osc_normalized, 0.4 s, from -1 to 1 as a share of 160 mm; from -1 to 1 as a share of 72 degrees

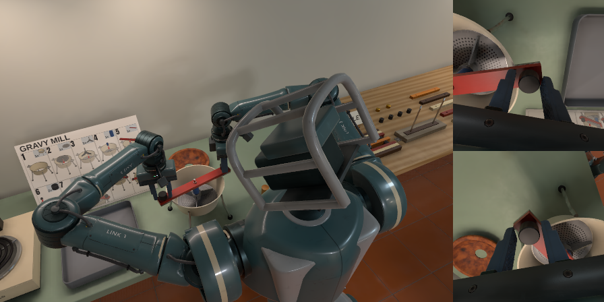R 444 18 183, 0 0 -100, -95 32 0, 35. L 404 247 182, 0 0 -100, 20 98 0, 35. Base. Camera -297 296 925, 71 -28 -65, -39 -92 -4

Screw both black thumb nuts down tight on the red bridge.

[0.002, 0.002, 0.002, 0.000, -0.001, 0.591, 0.36, 0.004, -0.012, 0.000, 0.004, 0.003, 0.630, 0.36, 0.000, 0.000, 0.000]
